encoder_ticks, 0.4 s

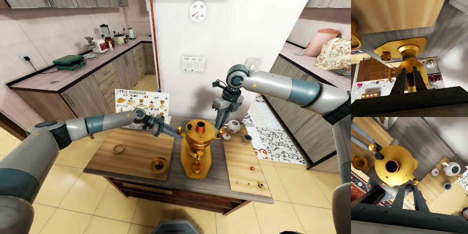R joints 88 49 -82 114 -89 97 -137, 548 -249 1074, -1 0 -100, 39 -92 0, 25. L joints 70 33 -92 89 -50 40 -72, 593 -40 952, -12 -85 -51, 99 -14 0, 24. Torso joints 791. Camera 140 -4 1521, 73 -3 -68, -4 -100 0
3047,2601,1113,3349,1039,3147,485,25,2840,2419,1000,3063,1478,2502,1223,24,791

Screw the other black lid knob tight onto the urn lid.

3044,2537,1106,3295,1019,3140,341,0,2841,2419,999,3063,1479,2502,1223,1,791
